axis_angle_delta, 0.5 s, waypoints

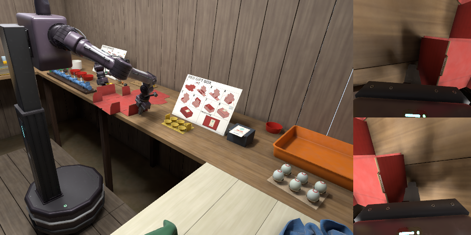R 479 -266 15, 0 36 -93, 0 -93 -36, 0. L 485 214 15, 0 -36 -93, -1 -93 36, 0. Base. Camera -384 -1446 698, 65 62 -44, 71 -70 6

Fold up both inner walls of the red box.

right position: 0.1 1.1 0.1; gripper: 0.0
left position: -0.2 -1.3 0.1; gripper: 0.0
base: 0.0 0.0 0.0
